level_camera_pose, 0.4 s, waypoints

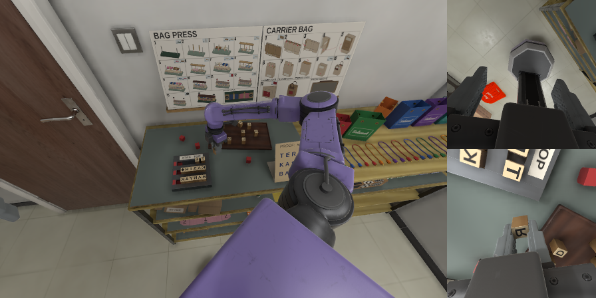R -33 616 501, 0 100 0, -59 0 81, 21. L -394 285 57, 0 100 0, 69 0 72, 94. Head -46 51. Camera 691, 0 78 63, 100 0 0
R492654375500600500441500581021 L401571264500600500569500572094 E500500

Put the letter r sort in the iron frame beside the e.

R483649371500600500400500509000
